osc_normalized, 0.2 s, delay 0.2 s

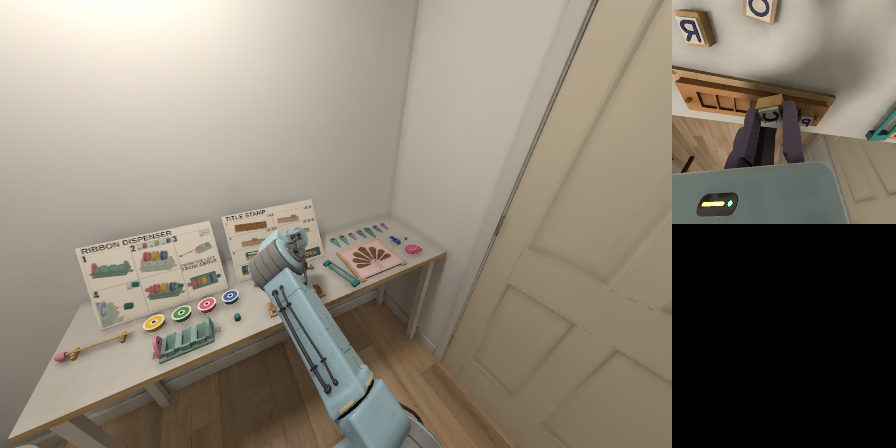R 698 -49 69, -1 0 -100, 42 -91 0, 26. Camera 20 142 730, 76 -41 -50, -47 -88 0

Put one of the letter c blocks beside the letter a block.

[-0.056, 0.054, -0.014, 0.006, 0.011, 0.523, 0.44]
